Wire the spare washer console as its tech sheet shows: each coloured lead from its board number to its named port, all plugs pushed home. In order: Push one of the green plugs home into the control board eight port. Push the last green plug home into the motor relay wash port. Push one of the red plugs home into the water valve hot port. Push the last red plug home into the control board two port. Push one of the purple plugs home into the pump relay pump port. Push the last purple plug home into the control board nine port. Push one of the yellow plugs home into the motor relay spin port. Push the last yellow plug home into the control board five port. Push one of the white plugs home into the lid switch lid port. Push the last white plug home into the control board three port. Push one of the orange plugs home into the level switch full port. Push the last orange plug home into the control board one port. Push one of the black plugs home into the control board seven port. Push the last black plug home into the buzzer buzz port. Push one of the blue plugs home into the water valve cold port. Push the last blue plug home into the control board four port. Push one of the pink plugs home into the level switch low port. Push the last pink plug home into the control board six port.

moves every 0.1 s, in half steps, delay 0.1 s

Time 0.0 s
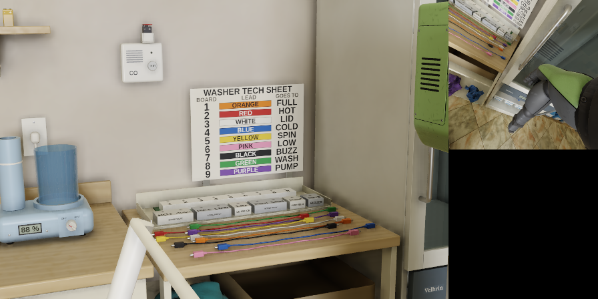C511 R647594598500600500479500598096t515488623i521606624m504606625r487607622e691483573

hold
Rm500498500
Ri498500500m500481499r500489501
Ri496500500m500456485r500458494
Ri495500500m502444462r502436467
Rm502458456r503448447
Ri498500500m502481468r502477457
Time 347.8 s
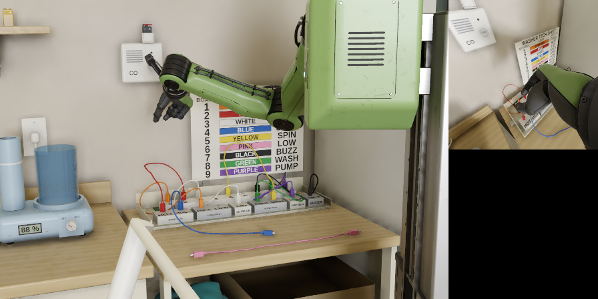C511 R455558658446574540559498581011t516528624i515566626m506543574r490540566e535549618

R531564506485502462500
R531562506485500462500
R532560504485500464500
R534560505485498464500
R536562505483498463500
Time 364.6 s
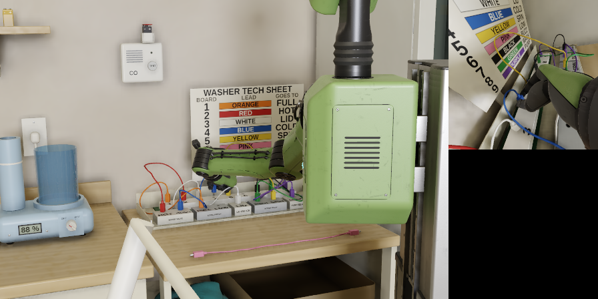C511 R489623715464564568591506542001t515535625i516558626m507544567r490542559e538582623

R500510500
R500510502500498500500
R500508500
Rt501509497i501491497r500500499
Rt501510497i502490497m500501499
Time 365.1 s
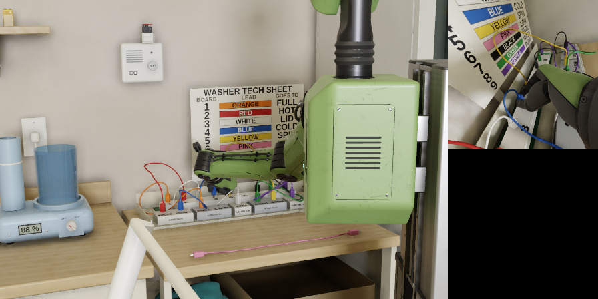C511 R489624715463564568590506543001t515535625i516558626m507544567r490542559e538583623

Rt501512496i502489496m500501498r500501498
Rt501516495i503484495
R500510500500498500500t502526489i504474489
R500514500500496500500t504535483i507465482
R500516500500494500500t504535482i506464480m500500499r499500499
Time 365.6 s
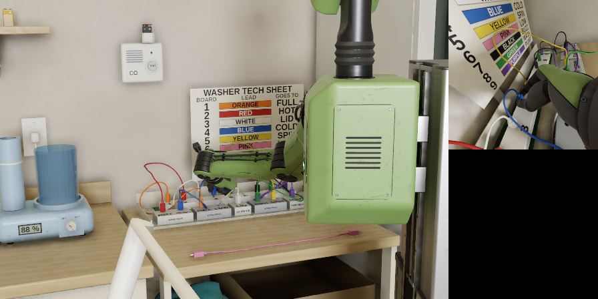C511 R489624715463564567590506544000t516536624i517558626m507545565r490543557e538583623

R498518500
Rm500500498
Rt504533483r500500499
hold
hold
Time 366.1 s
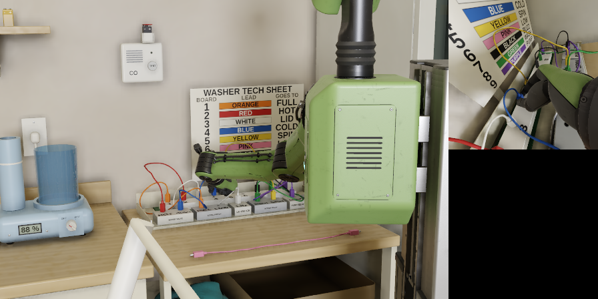C511 R489625715461564567589506546000t516537624i517558626m507545563r489543556e539583623

R498518500500496502500
R498522500500494500500
R498524498
R496524499
R495524503498496502500
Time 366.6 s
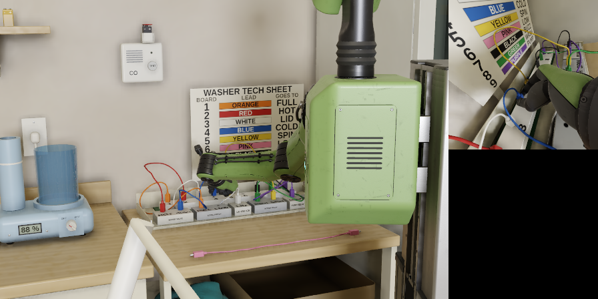C511 R489625715460563567588505548000t517537624i517558626m507545563r489543556e539583623

R493524507498494502500
R495524503
hold
R498522498498500500500
hold
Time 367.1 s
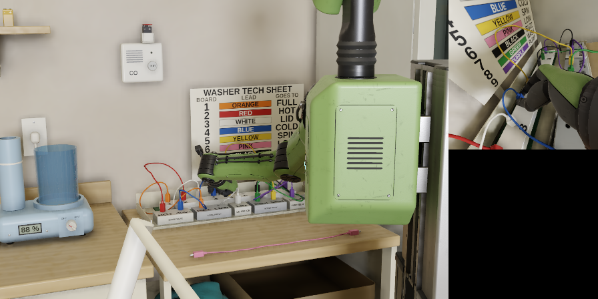C511 R489625715459563566587505549000t517537624i517558626m507545563r489543556e539583623

hold
hold
R498524498
R499526496
R499526496
R499526496
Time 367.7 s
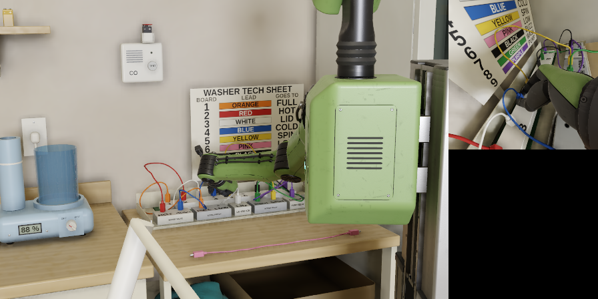C511 R489625715459563566587505549000t517538624i517558626m507545563r489543556e540583623

R496526501
R495526505498496502500
R495526503
R498520498498500500500
hold
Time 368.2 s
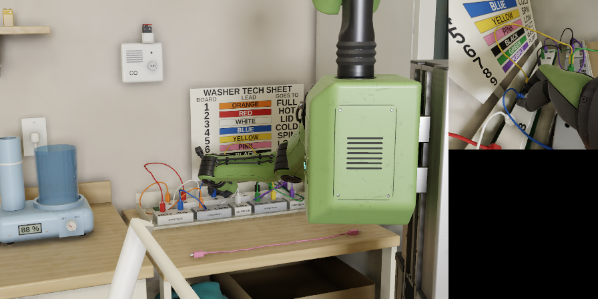C511 R489626715458563566586505550000t517538624i517558626m507545563r489543556e540583623

hold
R498512500498502502500t502525489i505471486
R500504502498504502500t500509497i501489497
R499500504500506502500t500499500i500501500
R502496500500506502500t501498500i501502500
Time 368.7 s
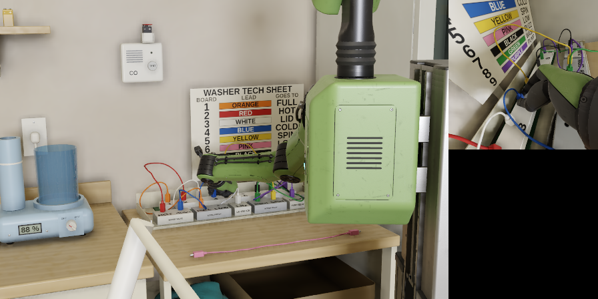C511 R489626715460564566588505548000t515537624i516559627m507545563r489543556e539583623

R505484491500512502500t501497500i500503500
R511470477500522500500t501497500i500504500
R517454464500532500500t500492500i499507499m500499505r500498504
R523442455500536498500t500494500i499504499m500499504r501497507
R521434449500538498500t499496500m500499508r500498508
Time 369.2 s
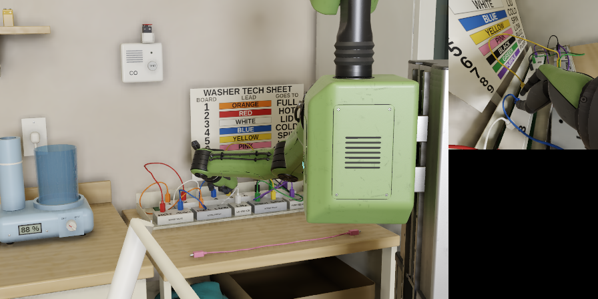C511 R491619710473564572595506531010t516530624i516565626m507544565r490542558e538582624

R518432442501534496500m500500505r500499506
R498440431503514492500
R479452420504492488500m499500502r500500502
R465466420504476486500m499500502
R460476426502468488500m500500502
